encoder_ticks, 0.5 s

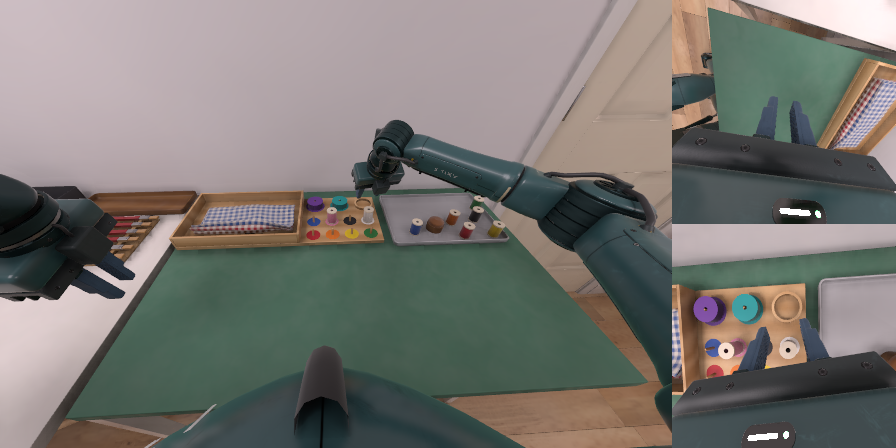R joints 82 28 -79 82 -119 75 45, 630 -115 92, 50 7 -86, 17 -98 2, 42. L joints 98 84 -79 136 -82 97 -37, 317 312 152, 15 0 -99, 99 0 15, 18. Torso joints 282. Base. Camera 113 -4 437, 75 -3 -66, -4 -100 0
2984,2365,1148,2982,690,2899,2555,42,3167,3009,1147,3601,1113,3156,1622,18,282,0,0,2048

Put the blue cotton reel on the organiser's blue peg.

2957,2534,1162,3157,683,2927,2623,42,3167,3008,1147,3601,1113,3156,1622,18,282,0,0,2048
